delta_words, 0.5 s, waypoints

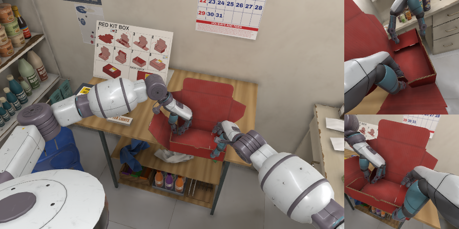R 191 830 641, -33 93 19, 22 -12 97, 94, tips 21 1 153, 30 114 154, 7 116 154. L 45 879 742, -8 99 -7, -99 -8 -7, 0, tips 21 -45 153, 30 -61 153, 6 -64 152. Base. Camera 1720, 1 72 69, 100 -2 0

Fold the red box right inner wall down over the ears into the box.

R right 10 down 2 tipnear 5 ccw 7 tipleft 1 open 1t500499500i500501500m498499501 L left 2 down 20 away 2 tipnear 1 tipleft 1t501486495i499508497m499502499 B500500500
